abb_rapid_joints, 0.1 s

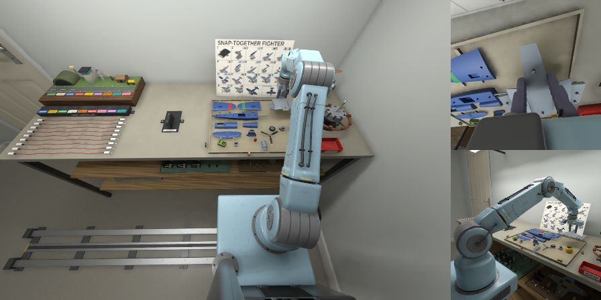R joints 11 56 0 58 -22 77 -32, 718 -125 92, 0 0 -100, 0 -100 0, 31. Torso joints 480. Base. Camera 9 184 653, 53 0 -85, -1 -100 0
MoveAbsJ [10.8,56.3,0.2,58.4,-21.9,77.1,-32.4], vmax, fine, tool0;
g_MoveTo 31.2;
Set_torso [480.3];
Set_base [0.0,0.0,0.0];

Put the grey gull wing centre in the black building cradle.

MoveAbsJ [10.8,56.7,0.3,58.4,-22.0,76.8,-32.2], vmax, fine, tool0;
g_MoveTo 0.0;
Set_torso [508.1];
